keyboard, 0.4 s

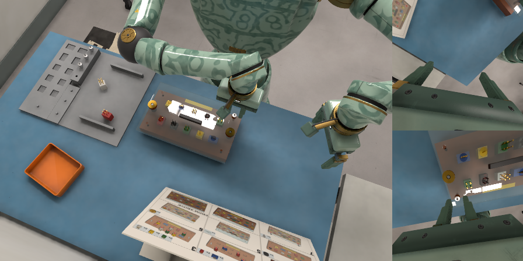R 106 759 378, 0 100 0, -93 0 37, 26. L 307 684 255, 0 100 0, -3 0 100, 110. Base. Camera 1671, -1 92 39, 100 1 0

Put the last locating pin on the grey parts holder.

R> f10
